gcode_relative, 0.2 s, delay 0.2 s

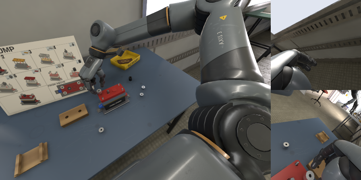R 474 -59 951, 0 0 -100, -35 94 0, 16, tips 17 24 123, 25 69 125, 6 44 74, -13 40 66. L 313 566 1011, 0 1 -100, -70 -71 -1, 96, tips 17 13 122, 29 -106 123, 6 -107 125, -18 -107 121. Base. Camera 117 -42 1285, 57 -35 -74, -52 -85 0

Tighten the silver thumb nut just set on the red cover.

T1 G91 G1 X-1.5 Y0.5 Z0.3 A0.0 B0.2 C24.4 S16.2
